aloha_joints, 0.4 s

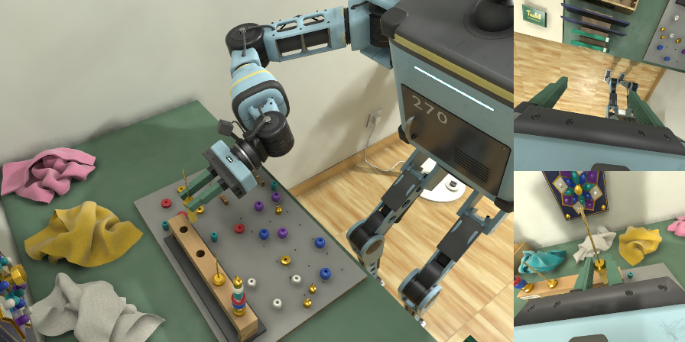R joints 100 41 -86 112 5 -72 -95, 646 -168 159, 94 -1 -34, 0 -100 2, 22. L joints 23 128 29 119 134 -89 40, 356 325 352, 0 0 -100, 0 -100 0, 110. Torso joints 400. Base. Camera 821 311 743, -40 -57 -72, -82 57 0
[0.409, 2.237, 0.501, 2.074, 2.337, -1.552, 0.692, 1.00, 1.738, 0.711, -1.504, 1.955, 0.090, -1.260, -1.666, 0.20, 0.400, 0.000, 0.000, 0.000]

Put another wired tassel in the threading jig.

[0.409, 2.237, 0.501, 2.075, 2.338, -1.551, 0.693, 1.00, 1.734, 0.510, -1.503, 1.793, 0.070, -1.299, -1.666, 0.11, 0.400, 0.000, 0.000, 0.000]
